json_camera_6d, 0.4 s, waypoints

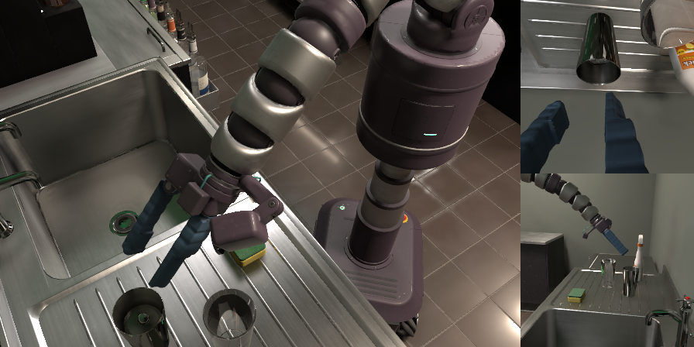R -155 156 723, -53 80 28, 70 60 -38, 54. Camera 878, 0 -65 -76
{"arm": {"position": [-0.155, 0.156, 0.723], "rotation": [0.472, 0.004, 0.881, 0.703, 0.601, -0.380], "gripper": 0.054}}

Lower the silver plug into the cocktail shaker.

{"arm": {"position": [-0.144, 0.127, 0.715], "rotation": [0.425, 0.107, 0.899, 0.703, 0.587, -0.402], "gripper": 0.054}}
